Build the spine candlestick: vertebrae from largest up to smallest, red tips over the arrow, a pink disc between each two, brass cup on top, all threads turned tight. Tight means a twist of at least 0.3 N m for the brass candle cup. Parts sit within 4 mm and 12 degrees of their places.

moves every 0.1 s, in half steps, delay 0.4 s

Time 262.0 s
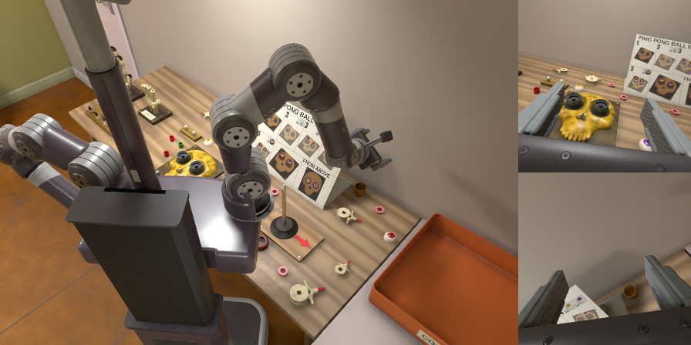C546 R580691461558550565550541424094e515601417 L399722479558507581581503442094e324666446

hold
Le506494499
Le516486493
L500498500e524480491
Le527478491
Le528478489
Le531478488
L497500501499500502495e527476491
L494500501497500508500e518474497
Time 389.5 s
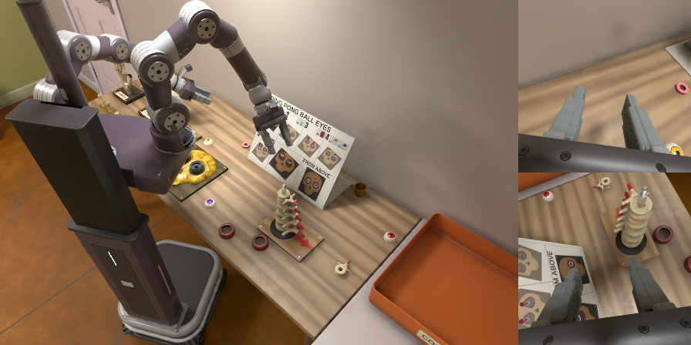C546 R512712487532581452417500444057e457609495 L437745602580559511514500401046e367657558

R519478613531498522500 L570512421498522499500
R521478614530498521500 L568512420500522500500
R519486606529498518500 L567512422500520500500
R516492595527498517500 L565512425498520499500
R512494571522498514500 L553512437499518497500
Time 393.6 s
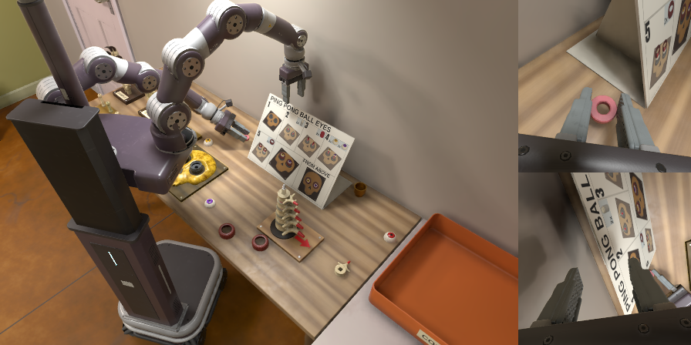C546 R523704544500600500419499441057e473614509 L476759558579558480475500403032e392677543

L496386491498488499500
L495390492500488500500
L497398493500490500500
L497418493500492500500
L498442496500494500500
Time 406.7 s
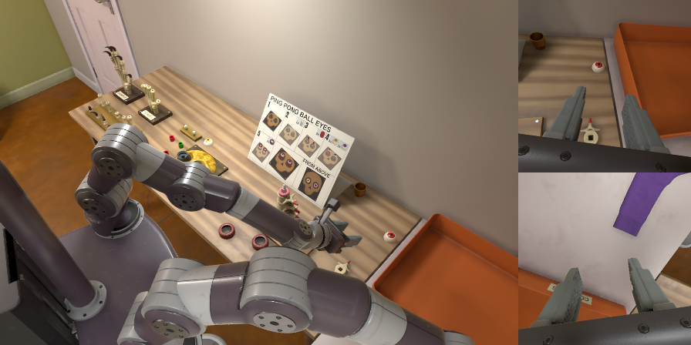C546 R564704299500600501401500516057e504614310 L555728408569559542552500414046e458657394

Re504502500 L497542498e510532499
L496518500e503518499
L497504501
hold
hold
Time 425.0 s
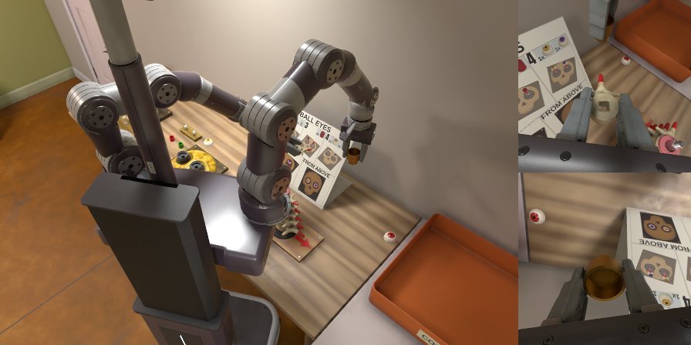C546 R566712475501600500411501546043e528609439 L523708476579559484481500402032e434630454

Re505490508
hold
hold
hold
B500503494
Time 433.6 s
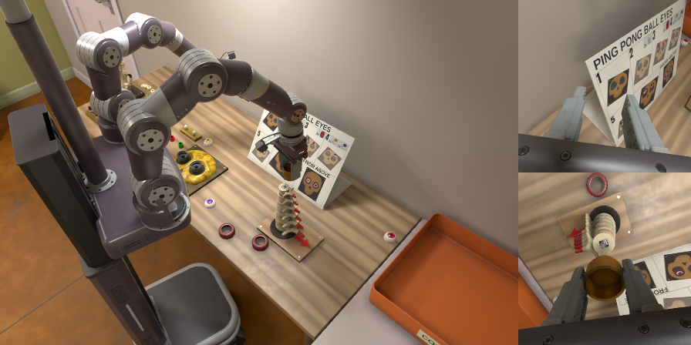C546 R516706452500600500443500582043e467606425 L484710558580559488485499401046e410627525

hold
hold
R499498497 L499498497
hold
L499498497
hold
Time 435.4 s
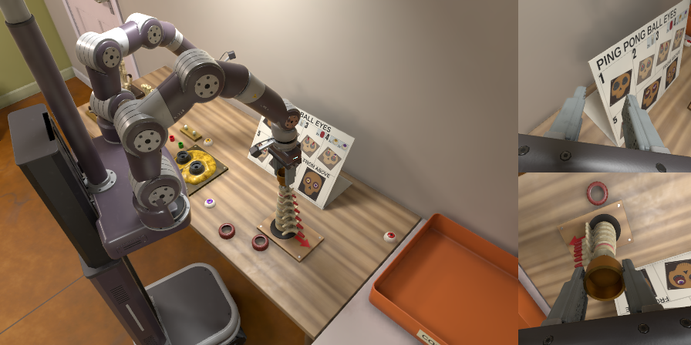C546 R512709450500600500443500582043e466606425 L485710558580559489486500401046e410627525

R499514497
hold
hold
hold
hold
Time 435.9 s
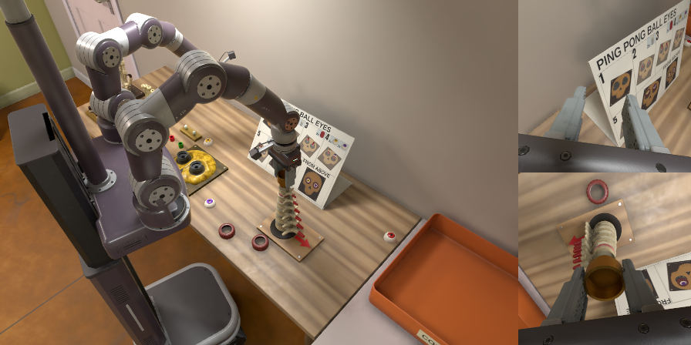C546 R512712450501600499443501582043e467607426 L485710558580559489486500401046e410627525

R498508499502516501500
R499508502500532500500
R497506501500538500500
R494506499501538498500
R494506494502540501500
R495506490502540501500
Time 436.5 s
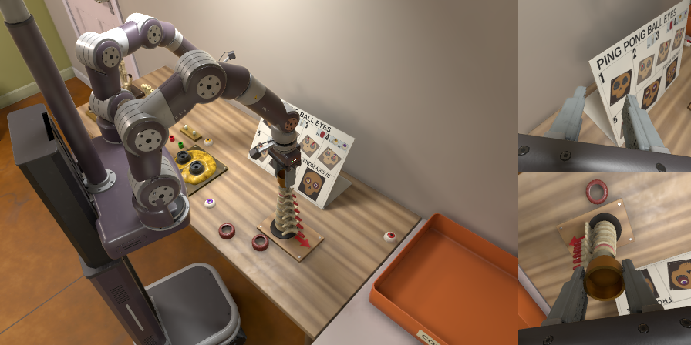C546 R512712450501600500447501585043e467607426 L485710558580559489486500401046e410627525

R499506490500540500500
R501506491500540500500
R504502498500540500500
R504498500498540499500
R505498503500540500500
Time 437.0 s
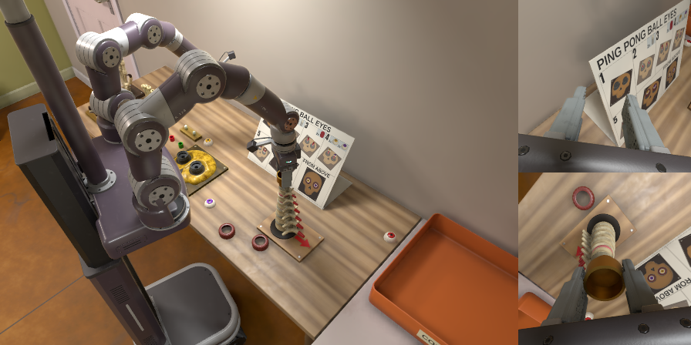C546 R511712450501600500480500598043e467607425 L485710558580559489486500401046e410627525

R506498506500538500500
R504498505498538499500
R501498506498544499500
R500498504500568500500
R501498503500592500500
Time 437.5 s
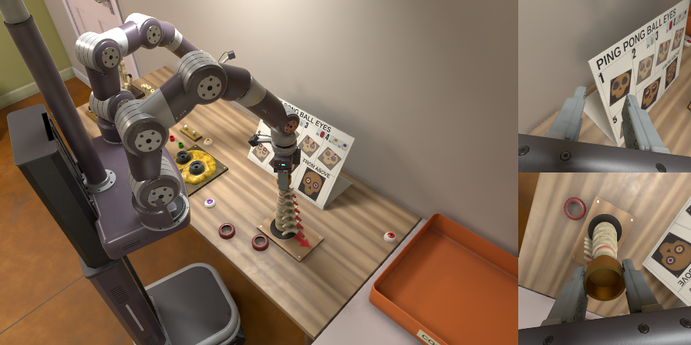C546 R511713449500600500517500599043e467608426 L484710558580558489486500401046e410627525

R501498503498604499500
R501498503500606500500
R501498503500606500500
R502496504500606500500
R502496504500606500500
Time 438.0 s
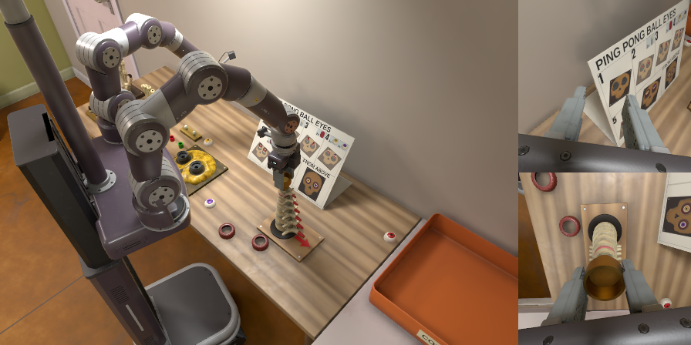C546 R511713449500600500567500574043e467607426 L485710558580559489486500401046e410627525

R502496504500606500500
R502496504500606500500
R502496504500600500500
R502490504500562500500
R502484504500522500500
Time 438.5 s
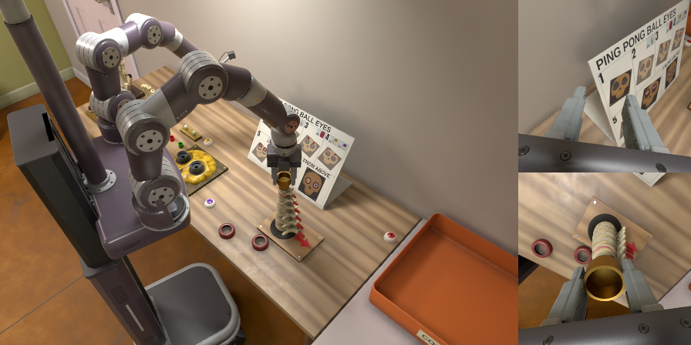C546 R511713449500600500599500485043e468607426 L485710558580559489486500401046e410627525

R502482504
hold
hold
R501490503500498500510
R500496500500490500500
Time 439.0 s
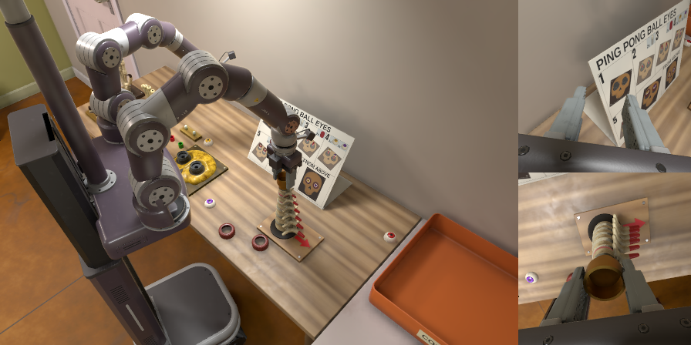C546 R511713449499600500568501427043e468607426 L485710558580559489486500401046e410627525

R500498500500452500500
R500498500500412500500
R500498500500394500500
R500498500500388500500
R500498500500388500500
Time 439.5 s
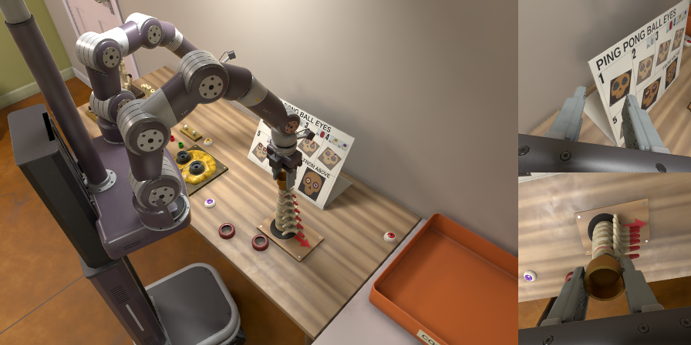C546 R511713449499600500573501432043e468607426 L485710558580559489486500401046e410627525

R498500499500390500500
R497498498500390500500
R497498498500390500500
R499498497502390501500
R499498497499390502500
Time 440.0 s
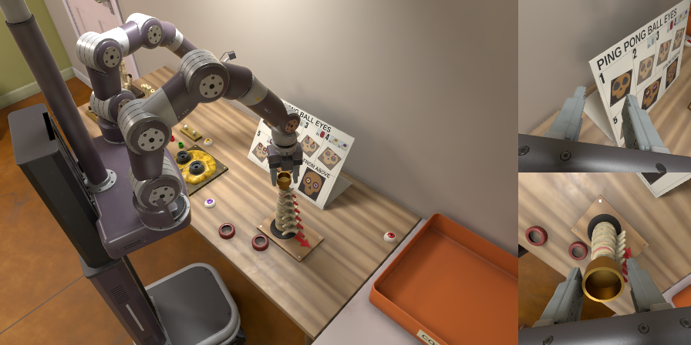C546 R512713450500600499597500525053e468607426 L485710558580559489486500401046e410627525

R499498497500390500500
R498500499500390500500
R498500499500390500500
R498498499499390502500
R498498499499392502500
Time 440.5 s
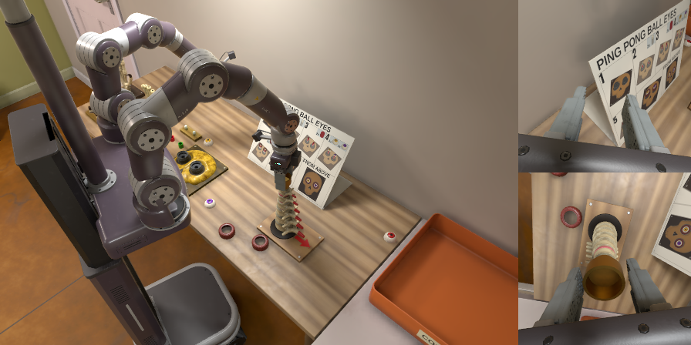C546 R512713449500600499528501596053e468607426 L485710558580559489486500401046e410627525

R498498499500392500500
R498498499500390500500
R499498497500390500500
R499500497502390501500e498506496
R498498499502390501500
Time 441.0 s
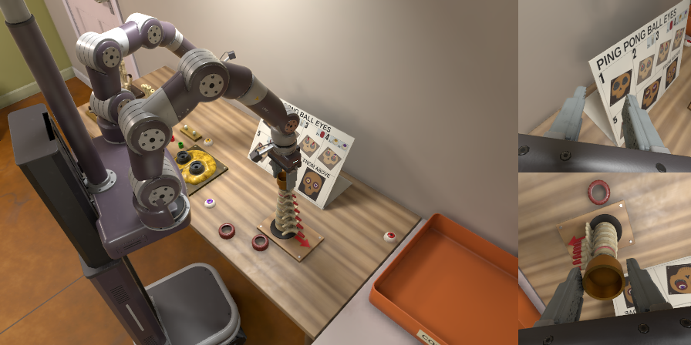C546 R512713450500600500433501574053e468607426 L485710558580559489486500401046e410627525

R498498499500390500500
R498498499500390500500
R498500499500390500500
R498498499500390500500
R497498498500390500500
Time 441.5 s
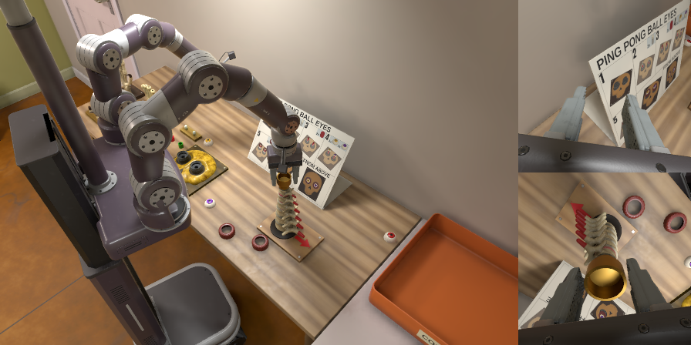C546 R512713450500600501402500480053e468607425 L485710558580559489486500401046e409628524

R497498498500390500500
R499498497502390501500
R499498497502398501495
R498498499501438498500
R498498499501488498495
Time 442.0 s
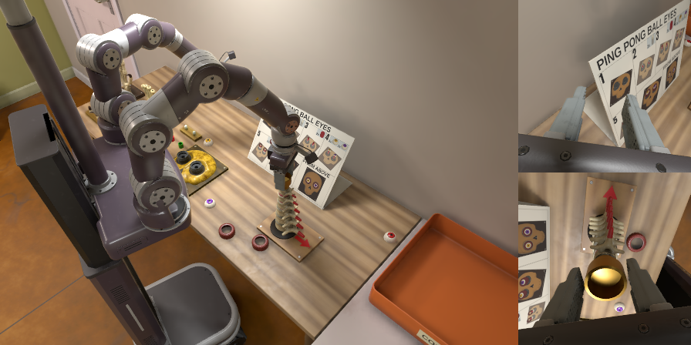C546 R511713450499600500467500406053e468607426 L485710558580559489486500401046e409627524

R498500499500546500500
R498500499500590500495
R498500499500608500500
R497500501500612500495
R499500502500612500500
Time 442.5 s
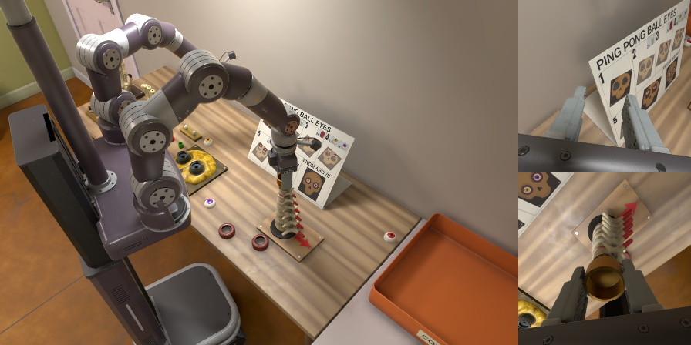C546 R512713449500600500518500402043e468607426 L485710558580559489486500401046e409627524

R499500502500612500500
R499500502500612500500
R499500502498610499500
R499500502498610499500
R499500502498612499500
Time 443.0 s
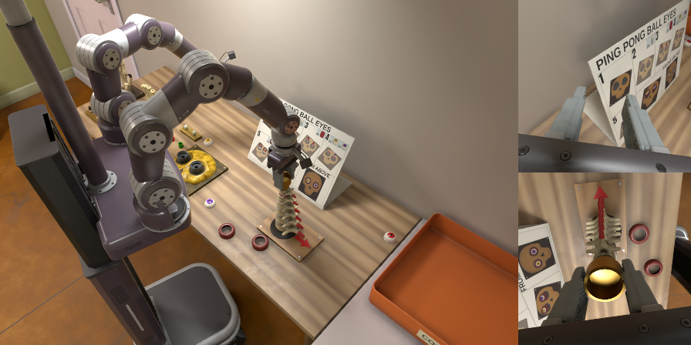C546 R511713449500600501427500431043e468607426 L485710558580559489486500401046e409627524

R500500500498612499500
R500500500498610499500
R500500500498610499500
R502500501498610499500
R502500501498612499500
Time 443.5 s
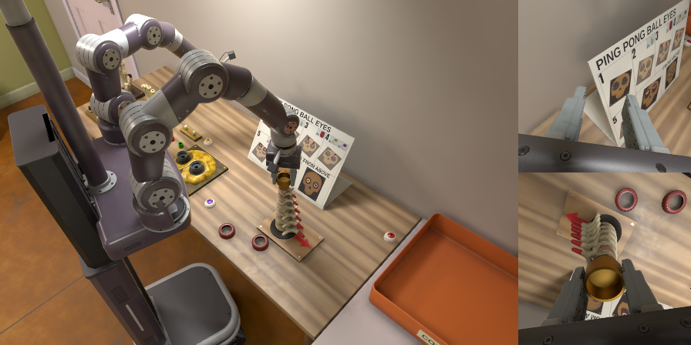C546 R511713449500600501404500528043e468607426 L485710558580559489486500401046e409628524

R502500501498612499500
R502500501498610499500
R500500500497612501500
R501500498499612502500
R501500498499612502500
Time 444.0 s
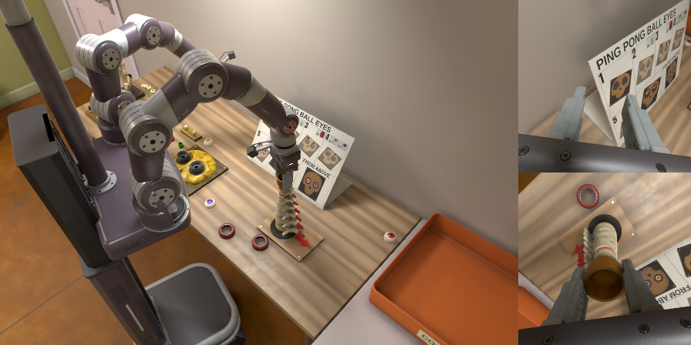C546 R511713449501600500475500597043e468607426 L485710558580559489486500401046e409628524

R501500498499610502500
R501500498499610502500
R501500498499612502500
R501500498499612502500
R499500497499610502500
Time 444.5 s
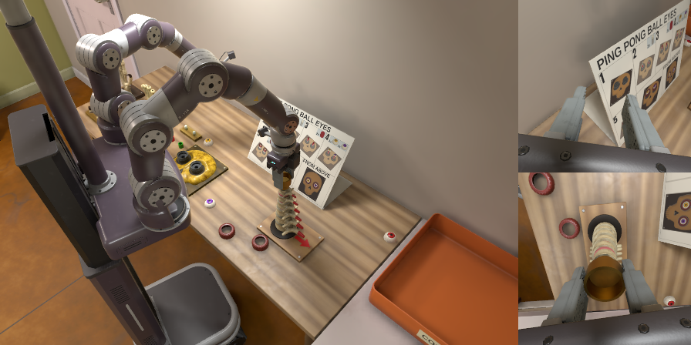C546 R511713449500600500571500570043e468607426 L485710558580559489486500401046e409628524

R499500497500610500500
R498500499500610500500
R498500499500604500500
R498500499500564500500
R498500499500524500500
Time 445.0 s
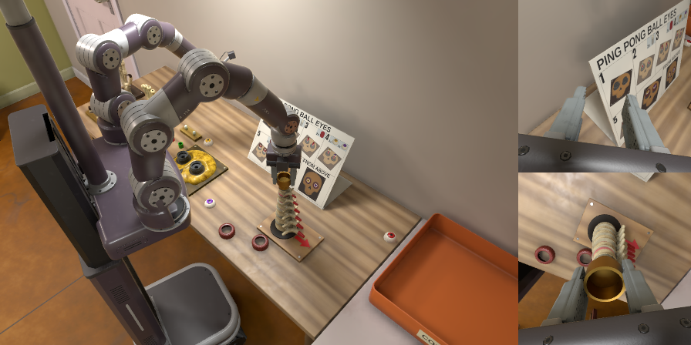C546 R511713449500600500597500475043e468607426 L485710558580559489486500401046e409628524

hold
hold
R498500499500496500511
R498498499500488500500
R498498499500452500500
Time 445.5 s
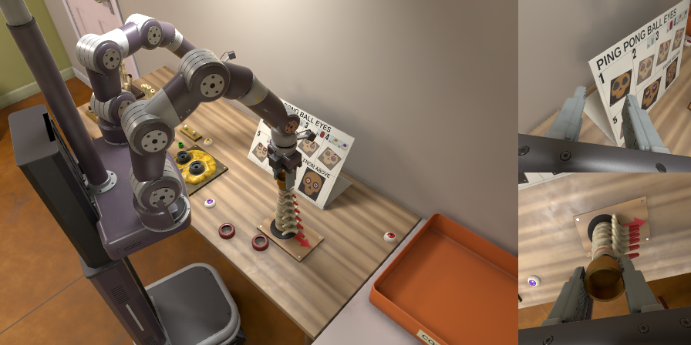C546 R511713449500600500565500424043e468607426 L485710558580559489486500401046e409627524

R498498499500412500500
R499498497500392500500
R499498497500388500500
R499498497500390500500
R498500499499390502500
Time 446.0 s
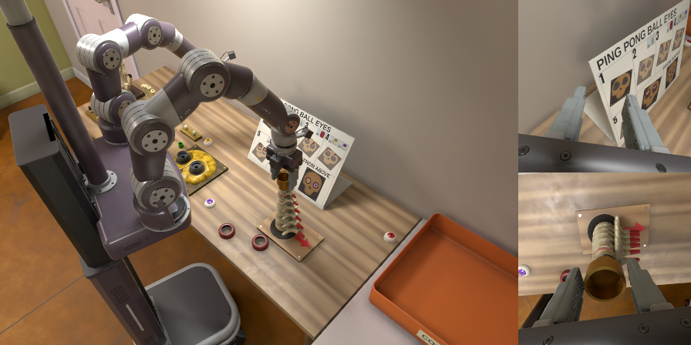C546 R511713450500600500582500443054e468607426 L485710558580559489486500401046e409627524

R498498499499390502500
R498498499502388501500
R499498497502390501500
R499498497500390500500
R498498499500390500500
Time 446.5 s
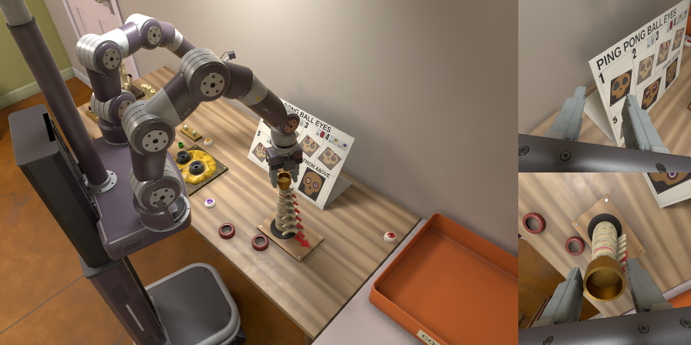C546 R511713449500600499591501542054e468607426 L485710558580559489486500401046e409627524

R498500499500390500500
R498500499500390500500
R499498497500390500500
R499498497500390500500
R498498499500390500500
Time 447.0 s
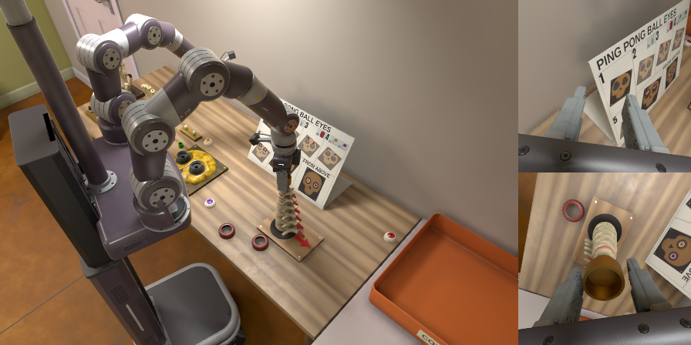C546 R512713450501600500510500600054e468606426 L485710558580559489486500401046e409627524

R498500499500388500500
R498500499500388500500
R498498499500390500500
R498498499500390500500
R498498499500390500500
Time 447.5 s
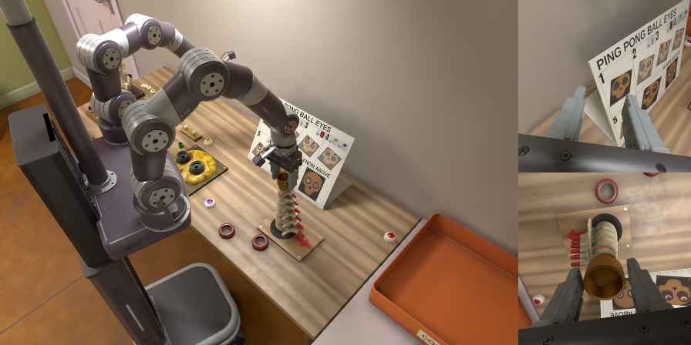C546 R512713450501600500419501559054e468606426 L485710558580559489486500401046e409627524

R498498499500388500500
R499498497500390500500
R499498497500390500500
R498498499500388500500
R498498499500388500500
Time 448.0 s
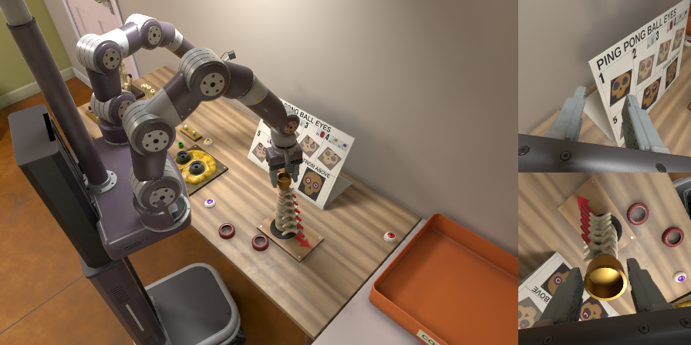C546 R511713450500600501408500460054e469606426 L485710558580559489486500401046e409627524

R498500499500390500500
R498500499500398500495
R497498498500438500500
R498498496500488500495
R499498497500546500500
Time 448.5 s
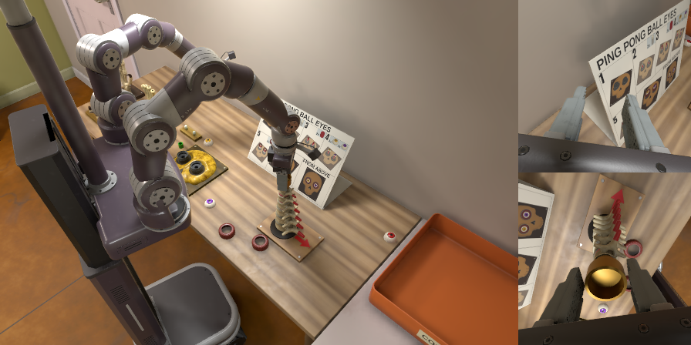C546 R512713450500600500488500401054e469606426 L485710558580559489486500401046e409627524

R498498499500590500495
R498498499501608498500
R497500501501610498500
R497500501501610498500
R499500502501610498500
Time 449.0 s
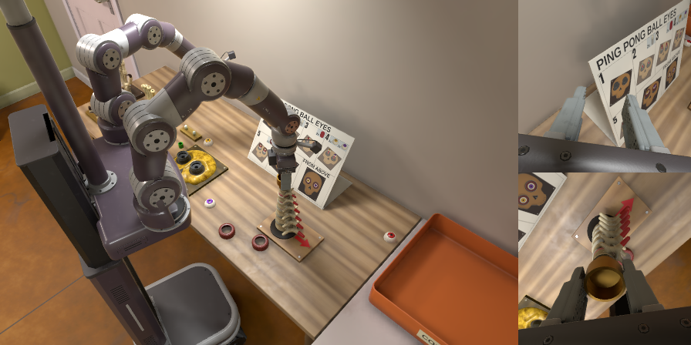C546 R512713449499600500502500400043e469606426 L485710558580559489486500401046e409627524

R499500502501610498500
R499500502499612497500
R499500502498612499500
R499500502498610499500
R499500502498610499500
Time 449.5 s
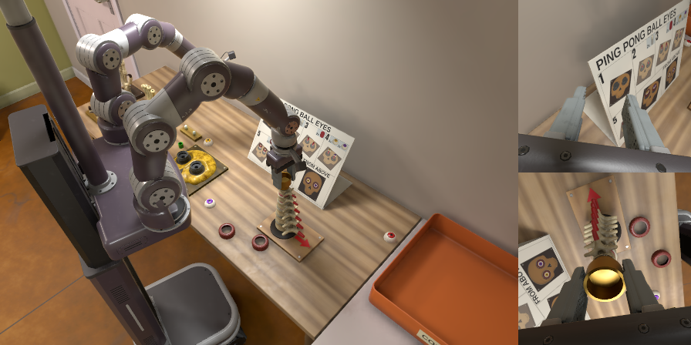C546 R511713449500600501415500447043e469606426 L485710558580559489486500401046e409627524

R500500500498610499500
R502500501498610499500
R502500501498612499500
R502500501498612499500
R502500501498610499500
